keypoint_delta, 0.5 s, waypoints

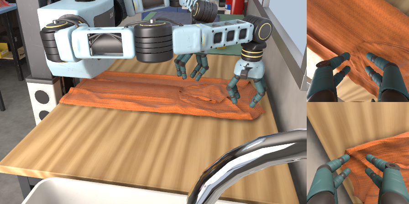R 281 435 831, 0 100 0, -89 0 45, 35, tips 19 -26 131, 19 26 131, -19 25 131, -19 -26 131. L 122 419 989, -22 96 -18, 90 27 34, 36, tips 18 26 131, 19 -26 131, -19 -26 131, -19 26 131. Base. Camera 1335, 0 47 88, 100 1 0

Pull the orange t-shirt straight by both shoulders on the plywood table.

R500500500504500498496500502t500500501i500500500m500500500r500501499 L686509531544497525535520546i500500500m500500500r500500500 B500500500
